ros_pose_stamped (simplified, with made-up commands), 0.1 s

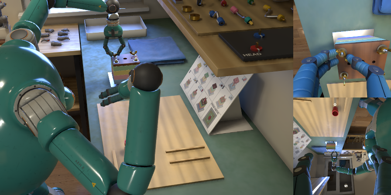R 302 -243 332, 8 76 -64, -100 10 -1, 126, tips 0 -75 146, 12 74 147, -12 74 147. L 511 464 143, 0 0 -100, 93 -37 0, 17, tips 0 18 146, 12 -17 147, -12 -15 146. Base. Camera -23 -1096 877, 35 78 -52, 91 -42 0
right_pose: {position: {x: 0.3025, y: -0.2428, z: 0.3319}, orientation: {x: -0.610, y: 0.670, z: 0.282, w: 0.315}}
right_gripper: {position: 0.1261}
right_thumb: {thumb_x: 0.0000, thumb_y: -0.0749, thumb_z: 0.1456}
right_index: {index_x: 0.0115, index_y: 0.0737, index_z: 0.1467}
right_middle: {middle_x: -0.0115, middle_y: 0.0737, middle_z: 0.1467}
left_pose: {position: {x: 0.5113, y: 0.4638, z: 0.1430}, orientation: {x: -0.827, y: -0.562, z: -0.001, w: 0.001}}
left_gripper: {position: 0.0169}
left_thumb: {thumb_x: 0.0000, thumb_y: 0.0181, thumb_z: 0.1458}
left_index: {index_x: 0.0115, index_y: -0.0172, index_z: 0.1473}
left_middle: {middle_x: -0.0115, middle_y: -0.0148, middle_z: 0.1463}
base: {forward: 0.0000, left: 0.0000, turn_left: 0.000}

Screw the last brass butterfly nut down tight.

right_pose: {position: {x: 0.3023, y: -0.2429, z: 0.3320}, orientation: {x: -0.610, y: 0.670, z: 0.282, w: 0.315}}
right_index: {index_x: 0.0115, index_y: 0.0736, index_z: 0.1468}
right_middle: {middle_x: -0.0115, middle_y: 0.0736, middle_z: 0.1468}
left_pose: {position: {x: 0.5108, y: 0.4629, z: 0.1430}, orientation: {x: -0.830, y: -0.558, z: 0.004, w: 0.001}}
left_gripper: {position: 0.0018}
left_thumb: {thumb_x: 0.0000, thumb_y: 0.0147, thumb_z: 0.1446}
left_index: {index_x: 0.0115, index_y: -0.0133, index_z: 0.1453}
left_middle: {middle_x: -0.0115, middle_y: -0.0151, middle_z: 0.1460}
